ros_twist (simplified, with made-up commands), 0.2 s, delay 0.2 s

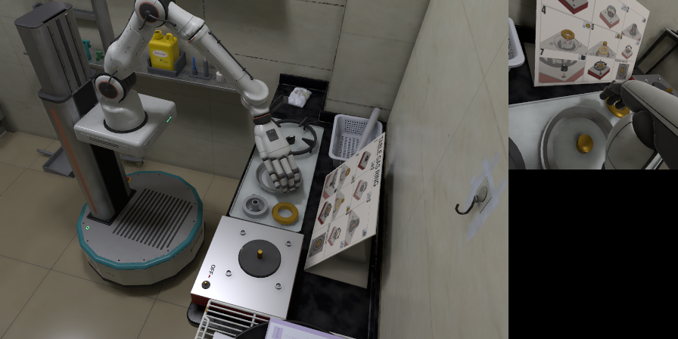R 701 3 51, 8 6 -100, 71 -71 2, 136, tips 21 -42 160, 30 173 159, 5 174 160, -18 174 155, -41 170 127. Camera 913 -974 1060, -21 67 -71, 94 33 3

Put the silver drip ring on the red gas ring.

twist: {linear: {x: 0.003, y: 0.001, z: -0.049}, angular: {x: 0.00, y: 0.00, z: 0.00}}
gripper: {position: 0.136}
thumb: {thumb_x: 0.000, thumb_y: 0.000, thumb_z: 0.000}
index: {index_x: 0.000, index_y: 0.000, index_z: 0.000}
middle: {middle_x: 0.000, middle_y: 0.000, middle_z: 0.000}
ring: {ring_x: 0.000, ring_y: 0.000, ring_z: 0.000}
little: {little_x: 0.000, little_y: 0.000, little_z: 0.000}
